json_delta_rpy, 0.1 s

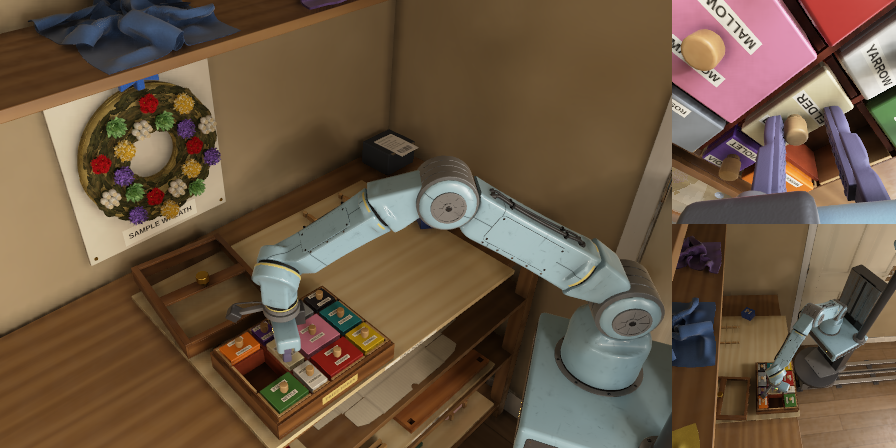R 648 213 84, 0 1 -100, -58 82 1, 28. Camera 243 956 1015, 29 -74 -60, -93 -37 0

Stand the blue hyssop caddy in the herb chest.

{"arm": {"position": {"x": 1.1, "y": -1.7, "z": 3.5}}}
